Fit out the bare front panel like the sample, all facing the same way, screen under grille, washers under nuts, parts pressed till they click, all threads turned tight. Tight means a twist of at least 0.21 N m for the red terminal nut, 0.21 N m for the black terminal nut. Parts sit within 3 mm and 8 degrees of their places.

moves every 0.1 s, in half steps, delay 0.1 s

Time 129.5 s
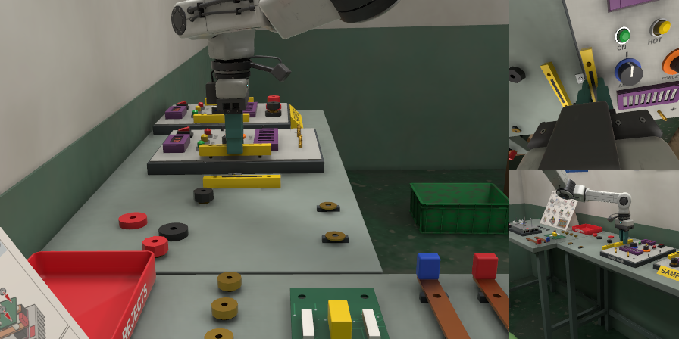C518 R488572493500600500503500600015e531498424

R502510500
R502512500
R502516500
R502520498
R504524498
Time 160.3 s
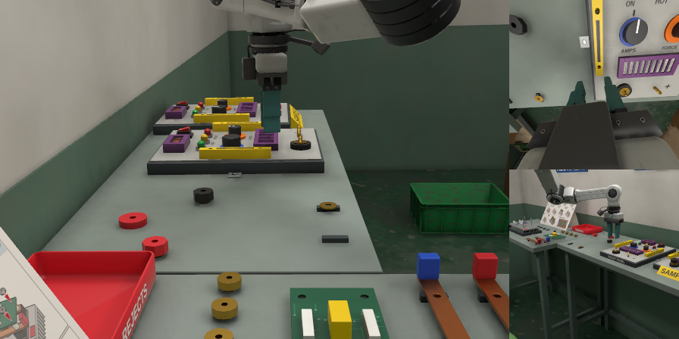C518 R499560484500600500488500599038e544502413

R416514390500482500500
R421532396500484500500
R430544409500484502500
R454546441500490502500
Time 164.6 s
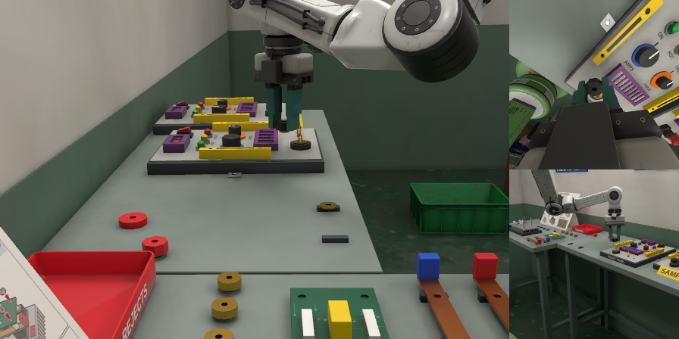C518 R515563504500600499414500552029e555520433

R524502530500488500500
R509508511
R502510502
R498508500
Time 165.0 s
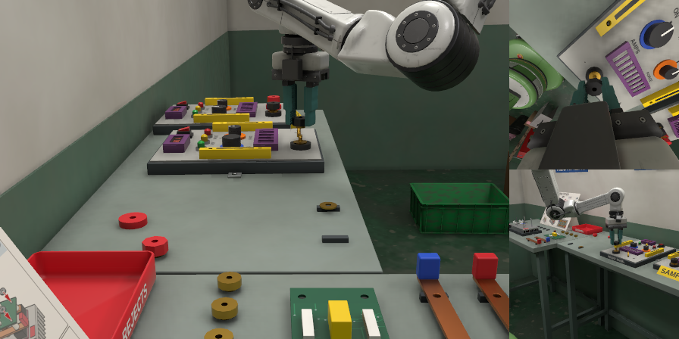C518 R518564508500600499412500547029e557521436

R500504500
hold
hold
hold
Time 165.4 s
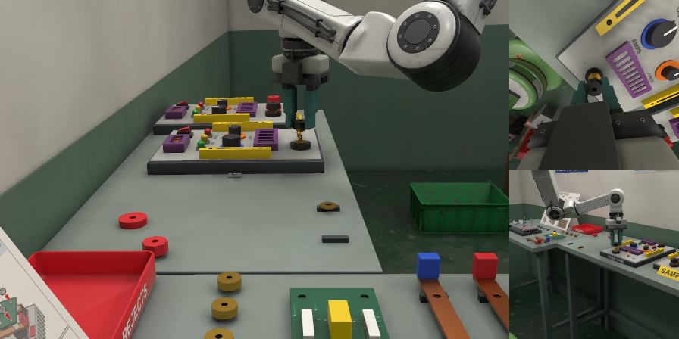C518 R518564508500600499412500547029e557521436

R500504500
R500510500
R500514500
R500512500
R500512500
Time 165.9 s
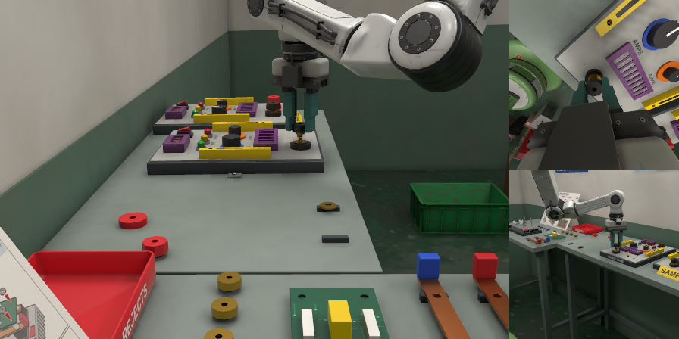C518 R518567508500600499412500547029e558522436

R500512500
R502510500
R502506500
hold
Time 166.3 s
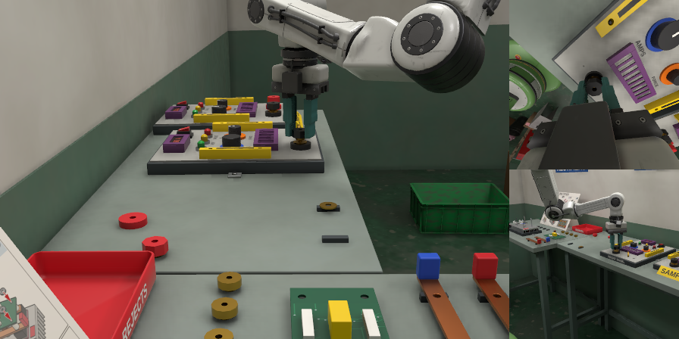C518 R518569508500600499412500547029e558522436

R500502500
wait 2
R500502500500548500500
R500500500500596500500e438458466
R500500500500616500500
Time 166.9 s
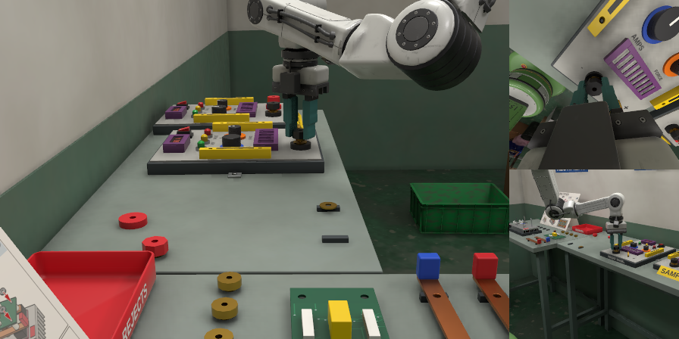C518 R518569508500600500432500574029e552518433

R500500500500618500500
R500500500500618500500e427442477
R500500500500618500500
R500500500498618500500
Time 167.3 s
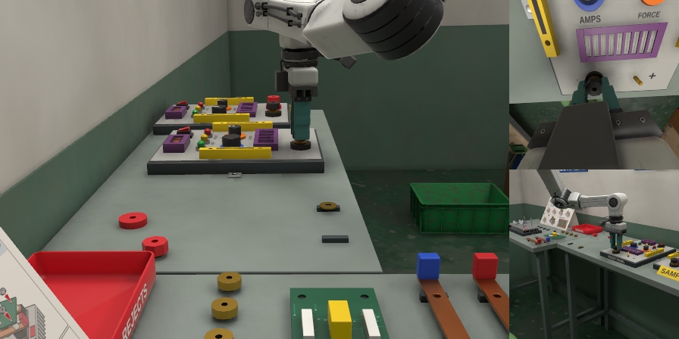C518 R518569508500600500512500599029e537506427

R500500500498618500500
R500500500500616500500e440438500
R500500498500616500500
R500500498498618500500
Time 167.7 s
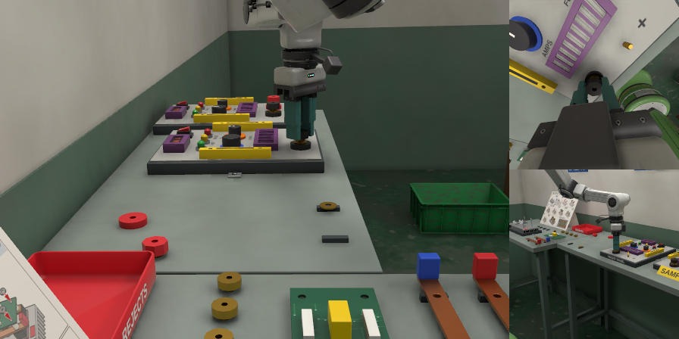C518 R518569508500600501583500555029e525493427

R500500500498618500500
R500500500500618500500e455442519
R500500500500618500500
R500500498500616500500
